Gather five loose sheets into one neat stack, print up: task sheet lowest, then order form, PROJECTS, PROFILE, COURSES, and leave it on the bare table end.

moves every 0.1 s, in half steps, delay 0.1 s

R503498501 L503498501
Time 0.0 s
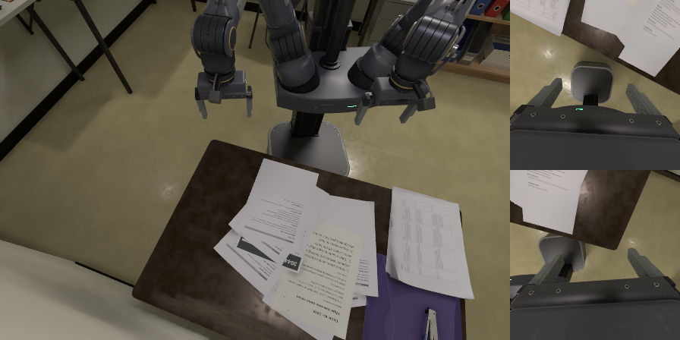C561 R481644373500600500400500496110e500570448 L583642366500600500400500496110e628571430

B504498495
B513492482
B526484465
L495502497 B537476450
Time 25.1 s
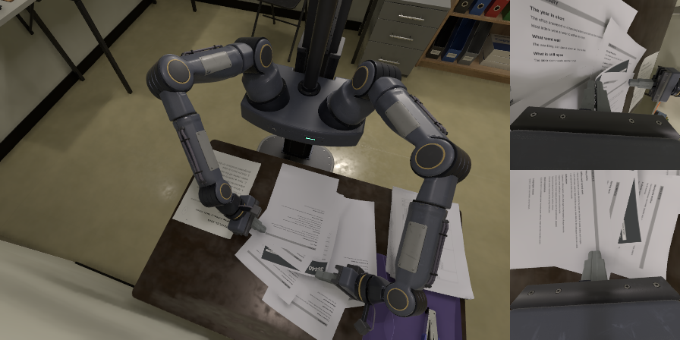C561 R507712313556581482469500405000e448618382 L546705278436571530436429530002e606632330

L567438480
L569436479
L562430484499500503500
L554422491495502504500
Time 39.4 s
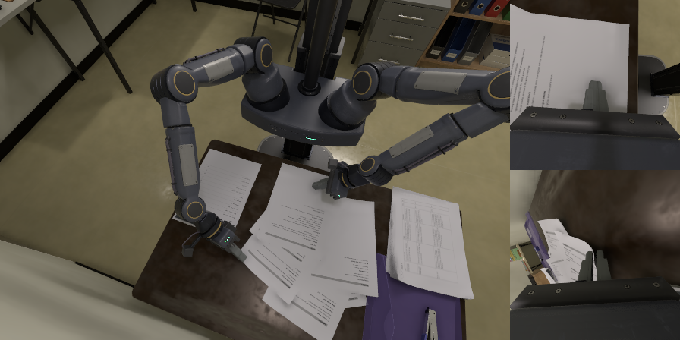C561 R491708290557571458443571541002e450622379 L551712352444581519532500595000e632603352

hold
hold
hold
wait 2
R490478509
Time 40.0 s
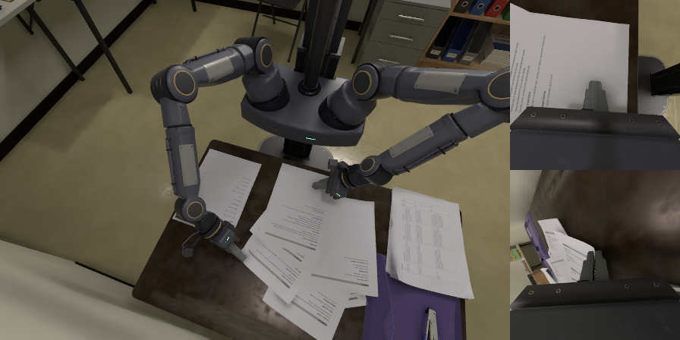C561 R491708290557571458443571541002e450622379 L551712352444581519532500595000e632603352

R478454518
R468430523500498500500
R462414525502494499500
R456404521502490499500
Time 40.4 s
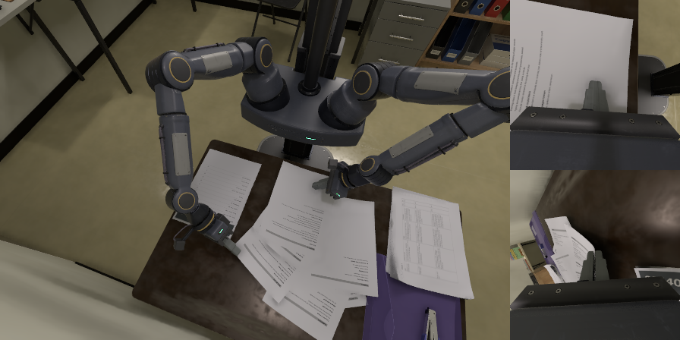C561 R485696294558571459442571541002e448613385 L551712352444581519532500595000e632603352

R453400517500486500500
R454402515500484500500
R454408521499482498500
R451424543499482498500
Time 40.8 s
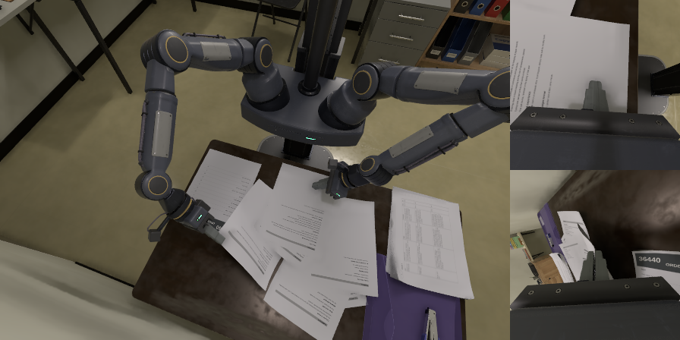C561 R476676298562571466438571534002e447606391 L551712352444581519532500595000e632603352

R451448569500486500500
R455474588500490500500
R457492600500492500500
R460502604500492500500
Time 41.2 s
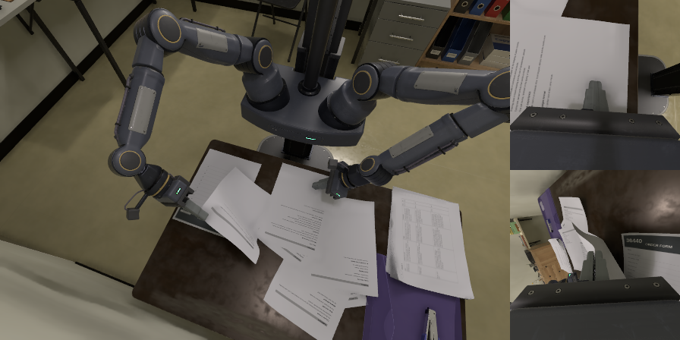C561 R466669314565570471436571529002e442599403 L551712352444581519532500595000e632603352

R460506602500492500500
R455520586502486499500
R447536564502478499500 L501496502500500500538
R447560524500472500500 L500472500
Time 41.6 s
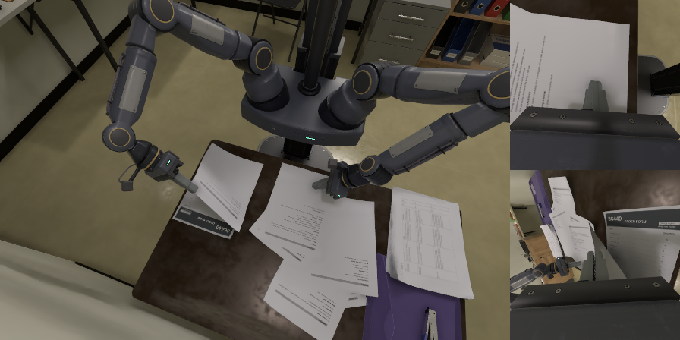C561 R457672331567570476434571524002e439596412 L551712352444581519532500595000e632604352

R449576487500470500500 L496444495500500500540
R453588471501474502500 L486426475500500500540e488448535
R456590468501484502500 L474428458500500500540
R457592472498498501500 L471440455500500500540
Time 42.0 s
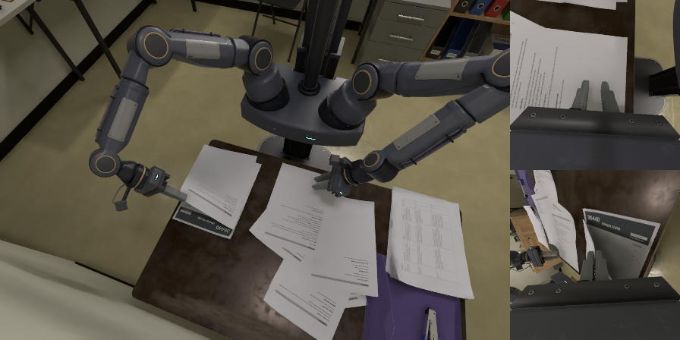C561 R445690328570570490431571511002e433617399 L548699347444581518532500595035e630594358

R460590475498508501500 L476458464501500502540
R468572481499512503500 L487478479501502502540
R478554484501510502500 L498492492500500500540
R487530492 L503498501500500500532
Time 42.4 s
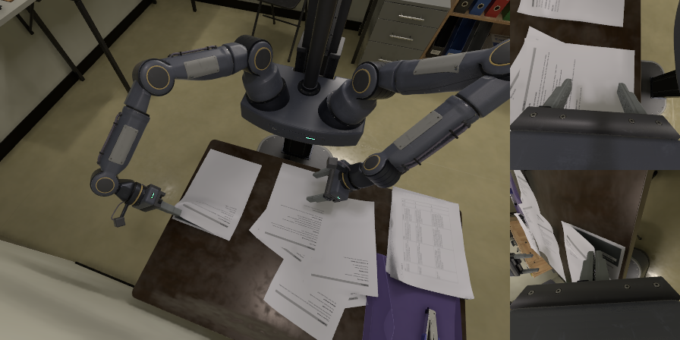C561 R439705323570570486431571514002e431629395 L545693342444581519533500595085e628592359

L501500504
R501498502498502501500
hold
hold
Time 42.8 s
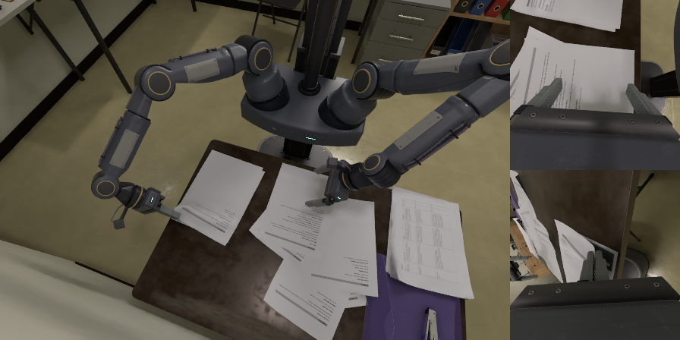C561 R438707323569570484432571516002e431632394 L545693342444581519532500595110e628592359

hold
hold
L503500501
R503496501
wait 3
R501500502500492500500
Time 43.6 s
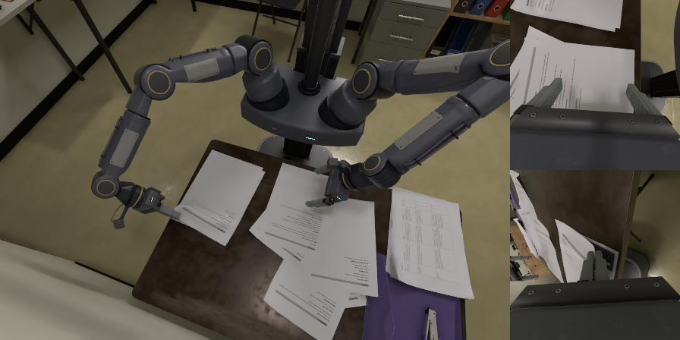C561 R438707323569570485432571516002e431632394 L545693342444581519532500595110e628593358

R501500504500486500500
hold
hold
hold
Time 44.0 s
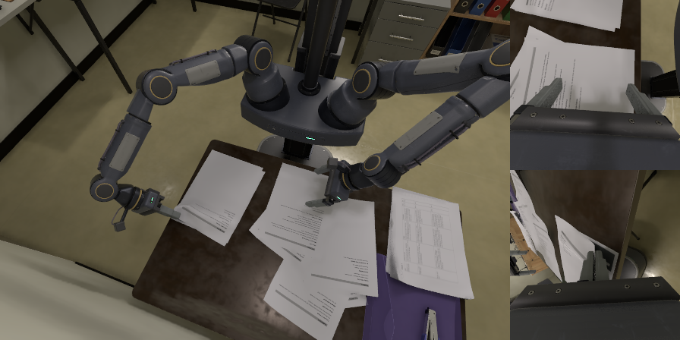C561 R438707323570570489431571512002e432634392 L545693342444581519532500595110e628593359

R501496502500492500500
R501498502500486500510
hold
hold
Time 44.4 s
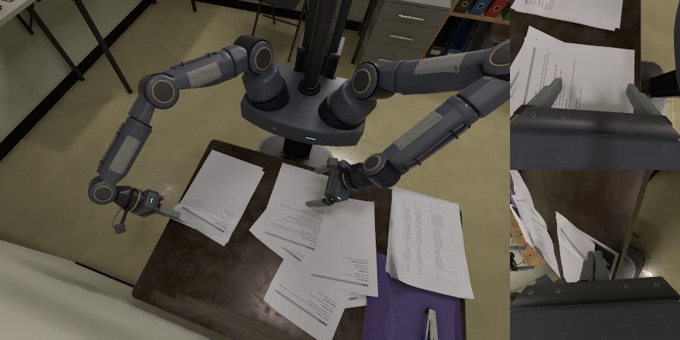C561 R438707323571570493430571508002e433636390 L545693342444581519532500595110e628593359

hold
hold
hold
hold
